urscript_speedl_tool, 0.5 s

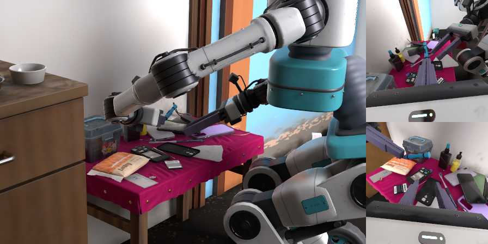R 35 627 1775, -86 50 8, 15 9 98, 51. L -55 571 1694, 41 38 83, 90 0 -44, 1. Base. Camera 706, 1 32 95, 100 -2 0

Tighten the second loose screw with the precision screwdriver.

speedl(in_tool([0.063, 0.010, -0.056, 0.96, 0.08, -0.70]), a=5) # right
rq_move(154) # right
speedl(in_tool([0.000, 0.000, 0.000, 0.00, 0.00, 0.00]), a=5) # left
rq_move(255) # left
set_base([0.000, 0.000, 0.000])
